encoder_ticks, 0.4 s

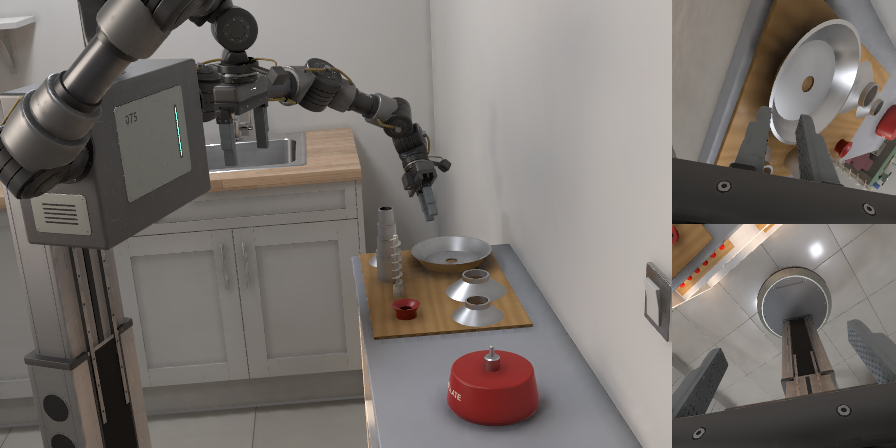R joints 131 2 -83 119 -74 39 -144, 317 5 432, 0 0 -100, 0 -100 0, 110. L joints 72 75 -113 46 -33 60 -57, 440 688 95, 39 -51 -76, 47 -60 65, 24. Torso joints 875. Base. Camera 1036 -1312 791, -37 87 -32, 93 37 -7
3536,2072,1106,3406,1208,2490,407,110,2870,2898,761,2576,1670,2728,1401,24,875,0,0,2048

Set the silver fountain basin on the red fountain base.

3536,2071,1106,3406,1208,2490,407,110,2801,2878,800,2550,1720,2731,1427,24,875,0,0,2048
